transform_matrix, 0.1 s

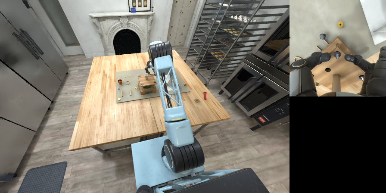R 915 -97 1069, 0 0 -100, -70 -71 0, 38, tips 0 -32 158, 30 124 157, 0 30 160, -30 121 161. Base. Camera 15 186 1792, 62 -14 -77, -22 -98 0
matrix: 0.711 -0.703 0.000 0.915 -0.703 -0.711 0.002 -0.097 -0.001 -0.002 -1.000 1.069; gripper: 0.038; thumb: 0.000 -0.032 0.158; index: 0.030 0.124 0.157; middle: 0.000 0.030 0.160; ring: -0.030 0.121 0.161
base: 0.000 0.000 0.000

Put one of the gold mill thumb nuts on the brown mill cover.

thumb: 0.000 -0.032 0.157; ring: -0.030 0.126 0.156
